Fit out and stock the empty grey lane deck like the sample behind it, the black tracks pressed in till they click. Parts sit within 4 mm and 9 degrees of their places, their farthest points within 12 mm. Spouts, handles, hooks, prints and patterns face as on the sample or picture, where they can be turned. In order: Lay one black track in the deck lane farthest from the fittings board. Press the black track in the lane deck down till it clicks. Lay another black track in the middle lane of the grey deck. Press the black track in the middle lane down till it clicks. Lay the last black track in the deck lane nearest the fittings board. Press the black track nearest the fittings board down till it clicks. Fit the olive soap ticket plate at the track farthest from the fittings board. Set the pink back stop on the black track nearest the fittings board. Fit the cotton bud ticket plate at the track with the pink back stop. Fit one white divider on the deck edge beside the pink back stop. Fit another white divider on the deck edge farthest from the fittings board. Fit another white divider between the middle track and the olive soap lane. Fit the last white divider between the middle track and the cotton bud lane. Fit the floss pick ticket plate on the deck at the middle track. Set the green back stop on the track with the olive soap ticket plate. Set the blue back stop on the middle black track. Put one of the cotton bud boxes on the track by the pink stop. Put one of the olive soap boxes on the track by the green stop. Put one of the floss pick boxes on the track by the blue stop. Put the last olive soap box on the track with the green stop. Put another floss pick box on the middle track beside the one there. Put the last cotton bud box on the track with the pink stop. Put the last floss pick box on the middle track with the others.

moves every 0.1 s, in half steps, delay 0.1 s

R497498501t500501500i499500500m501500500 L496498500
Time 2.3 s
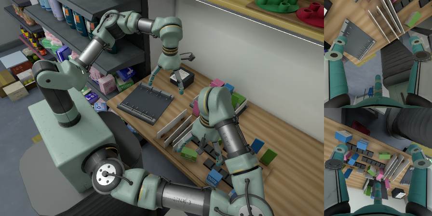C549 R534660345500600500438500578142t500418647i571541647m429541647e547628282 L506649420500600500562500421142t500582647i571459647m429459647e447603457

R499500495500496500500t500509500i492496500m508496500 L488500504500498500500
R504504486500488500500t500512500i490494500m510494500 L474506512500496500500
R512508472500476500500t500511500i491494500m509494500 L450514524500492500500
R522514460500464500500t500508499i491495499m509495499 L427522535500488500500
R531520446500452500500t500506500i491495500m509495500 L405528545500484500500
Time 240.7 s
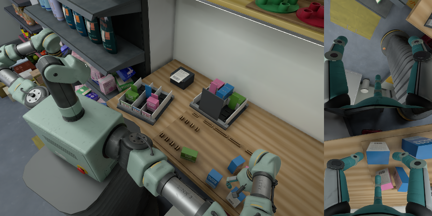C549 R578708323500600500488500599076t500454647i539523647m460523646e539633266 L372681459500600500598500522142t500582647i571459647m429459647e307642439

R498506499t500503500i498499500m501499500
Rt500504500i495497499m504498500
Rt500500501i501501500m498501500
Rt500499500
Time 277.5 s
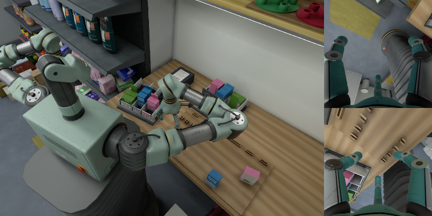C549 R513696404508599507437511423083t500451646i543525647m458524646e564651359 L371681459500600500598500522142t500582647i571459647m429459647e307642438

R607502407502576507500
R609502411502576507500
R614502414501576506500
R617502417501576506500
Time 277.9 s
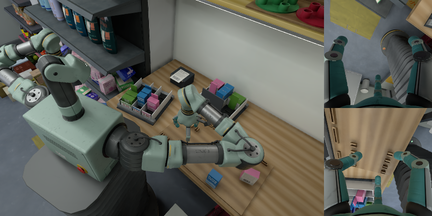C549 R530697388507600506410509457083t500451646i543525647m458524646e568653330 L371681459500600500598500522142t500582647i571459647m429459647e307642438

R621502422499576504500
R621500425500576503500
R623502426500576503500
R624500427500576503500
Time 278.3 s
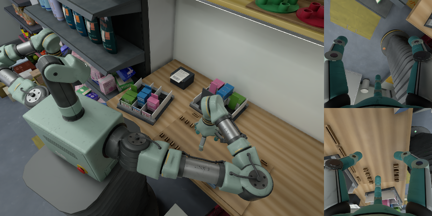C549 R550698375505600503400505500083t500451646i543525647m458524646e564649306 L371681459500600500598500522142t500582647i571459647m429459647e307642438

R624502427500576503500
R624502427499576504500
R623502426499576504500
R621502428499574504500
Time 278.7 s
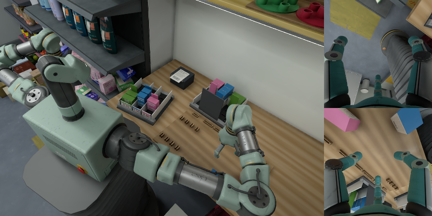C549 R571698363503600501410503543083t500451646i543525647m458524646e559645293 L372681459500600500598500522142t500582647i571459647m429459647e307642438

R618502428500572503500
R604508437500566503500
R586514446500556503500
R557524464500536500500
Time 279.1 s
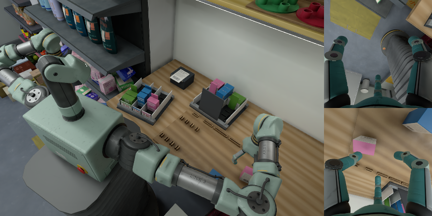C549 R591699351500600500435500576083t500451646i543525647m458524646e557643289 L372681459500600500598500522142t500582647i571459647m429459647e307642438

R532528479498520499500
R511522493
R501510498
hold
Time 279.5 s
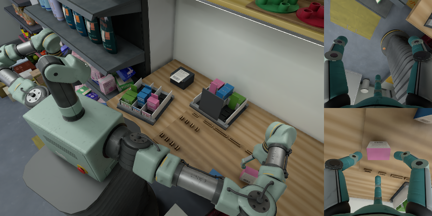C549 R599704347500600500449500586083t500451646i543525647m458524646e557644290 L372681459500600500598500522142t500582647i571459647m429459647e307642438

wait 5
R497496500
hold
hold
hold
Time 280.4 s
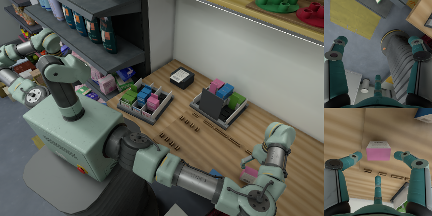C549 R599704347500600500449500586083t500451646i543525647m458524646e558644290 L372681459500600500598500522142t500582647i571459647m429459647e307642438

R498506503
R498516503503500500500
R498528503
R499534502
R497532500
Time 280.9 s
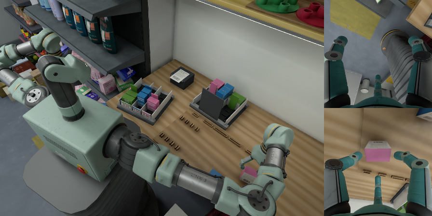C549 R599707348500600501449499586083t500451646i543525647m458524646e558644290 L372681459500600500598500522142t500582647i571459647m429459647e307642438

R498526499
R497516498
hold
hold
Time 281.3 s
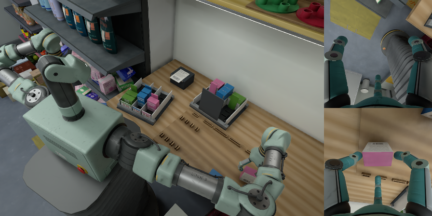C549 R599712348500600501449499586083t500451646i543525647m458524646e558645290 L372681459500600500598500522142t500582647i571459647m429459647e307642438

hold
Rt500504500i496498500m504498500
Rt500512500i490494500m510494500
Rt500512500i490494500m510494500
Rt500512500i489494500m510494500
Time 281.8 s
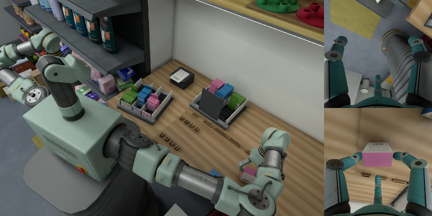C549 R598712348500600501449499586074t500455647i539523647m461522647e558645290 L372681459500600500598500522142t500582647i571459647m429459647e307642438

Rt500501499i498498499m501500499
Rt500504499i494494498m503498499
Rt500507498i490490497m506497498
Rt500509498m508496498
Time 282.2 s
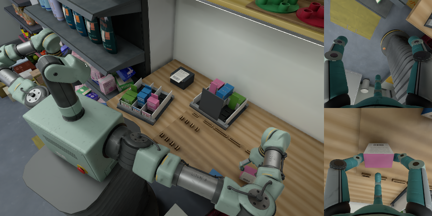C549 R598712348500600501449499586064t500459647i536523647m468518646e558645290 L372681459500600500598500522142t500582647i571459647m429459647e307642438

R498494499t500512498i489490497m508496498
R498480499i490489497m505497499
R493466502500496500500
R469460514500480500500t500510498i491487497
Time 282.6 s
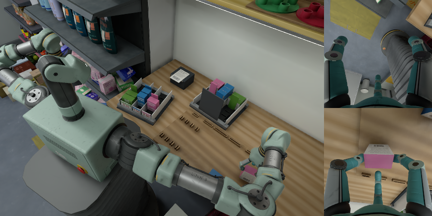C549 R599712348500600501449499586055t500461647i534523646m477514644e558645290 L372681459500600500598500522142t500582647i571459647m429459647e307642438

R439464528500462500500
R410470543500442500500
R389474553500428500500
R379476559499420502500
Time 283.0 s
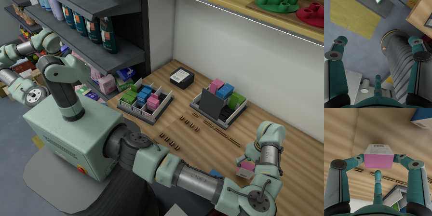C549 R591706352500600501435500576054t500461647i534523646m478513644e557644289 L372681459500600500598500522142t500582647i571459647m429459647e307642438

R375478561499418502500i491486497
R373478560499416502500
R374478558500416503500
R374476558502416501500
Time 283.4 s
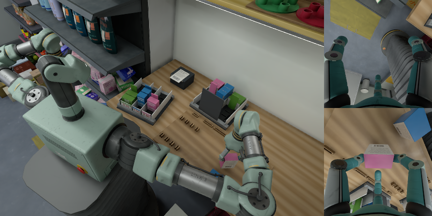C549 R571702362500600500408500538054t500461647i534523646m478513644e559645292 L372681459500600500598500522142t500582647i571459647m429459647e307642438

R374476558500418503500e530526575
R375478561502418501500e531524593
R375478561499418502500i492486497
R376478563500416500500
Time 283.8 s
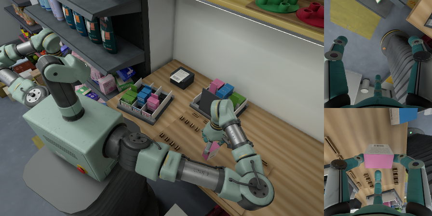C549 R550699372499600500400499491054t500461647i534523646m478513644e563649303 L372681459500600500598500522142t500582647i571459647m429459647e307642438

R378476564499416502500
R383476570500416503500
R388478577500418503500
R393478586500418503500
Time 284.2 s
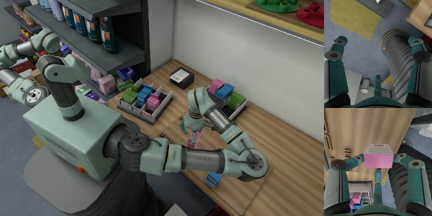C549 R530695383500600499416499446055t500461647i535522647m478513644e567652326 L372681459500600500598500522142t500582647i571459647m429459647e307642438

R397478592502418501500
R400476594500418500500
R401476595500418500500
R403476597500418500500
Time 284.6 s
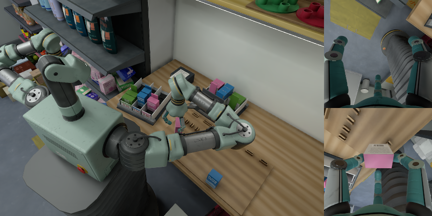C549 R512692398499600499450499413055t500461647i535522647m478513644e565651355 L371681459500600500598500522142t500582647i571459647m429459647e307642438

R403478597502418501500
R403478597502418501500
R403478597502418501500
R404478595502418501500
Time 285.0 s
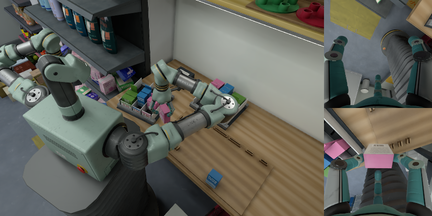C549 R496689415500600498496498400055t500461647i535522647m478513644e554645380 L371681459500600500598500522142t500582647i571459647m429459647e307642438

R409486589502422501500
R428510571502438501500
R453536547502456501500e455518546
R477550523e479538524
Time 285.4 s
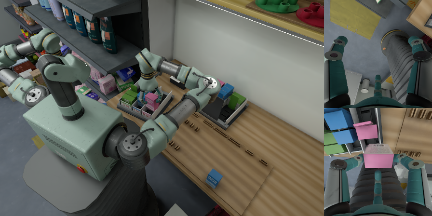C549 R481687430501600498540498408055t500461647i535522647m478513644e541638397 L371681459500600500598500522142t500582647i571459647m429459647e307642438

R492546507
R498526499502498501500i492486497
R500512497
hold
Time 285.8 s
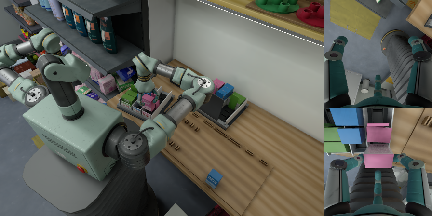C549 R478694434500600499549499413055t500461647i535522647m478513644e538644399 L371681459500600500598500522142t500582647i571459647m429459647e307642438

hold
hold
hold
hold
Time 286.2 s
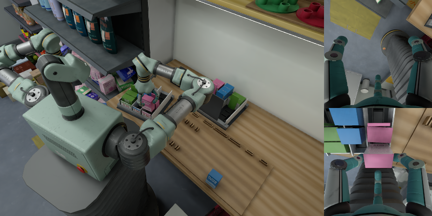C549 R478695434500600499549499413055t500461647i535522647m478513644e538644400 L371681459500600500598500522142t500582647i571459647m429459647e307642438

hold
R505498494
hold
hold
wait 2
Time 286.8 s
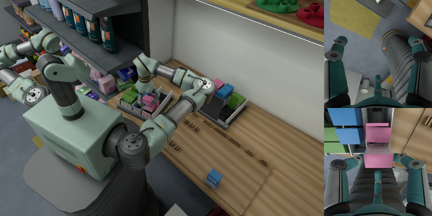C549 R478695433500600499549499413055t500461647i535522647m478513644e539644399 L371681459500600500598500522142t500582647i571459647m429459647e307642438

R500508500
R502520504
R502536504502500501500
R502546504
R502548501
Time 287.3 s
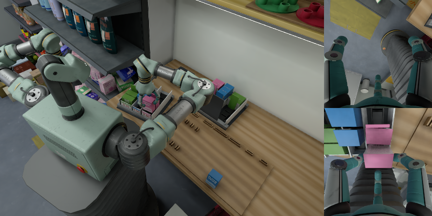C549 R478698434500600499549499413055t500461647i535522647m478513644e538646399 L371681459500600500598500522142t500582647i571459647m429459647e307642438

R500544500
R500534497
R500526497501500498500
R500514497
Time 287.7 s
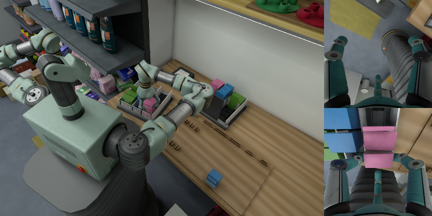C549 R478706435500600499548499413055t500461647i536522647m478513644e539651399 L371681459500600500598500522142t500582647i571459647m429459647e307642438

hold
hold
hold
Rt500508498i492492498
Rt500503500i498497500
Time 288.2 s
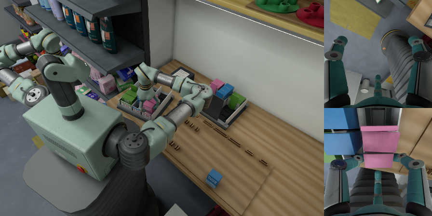C549 R478708435500600500549500413055t500461647i536522647m478513644e538653399 L371681459500600500598500522142t500582647i571459647m429459647e307642438

Rt500499500i501500500m499500500
Rt500498500i502500500m498501500
Rt500497500i503501500m497502501
Rt500496500i503501500m496503501
